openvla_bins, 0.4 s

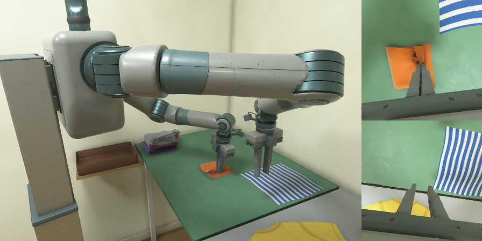R 305 193 916, 3 94 33, 92 -16 37, 31. L 184 237 1170, -4 88 47, 41 45 -79, 2. Base. Camera 1414, -3 -94 -33

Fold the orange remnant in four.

128 128 128 128 128 128 62 130 127 123 114 134 123 46 128 128 128
